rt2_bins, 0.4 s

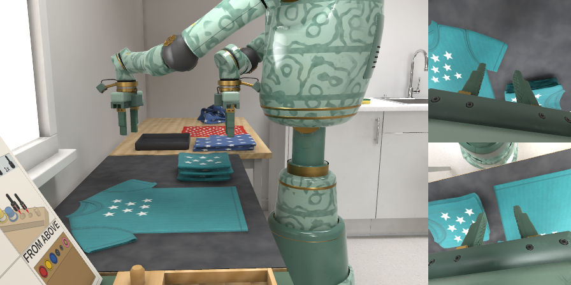R 215 116 980, 0 0 -100, -43 90 1, 49. L 534 171 975, -1 1 -100, 1 -100 -1, 49. Base. Camera -193 1213 1180, 38 -90 -20, -92 -38 -1

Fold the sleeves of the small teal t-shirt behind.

0 127 128 100 128 128 128 141 128 128 100 128 128 128 141 128 128 128
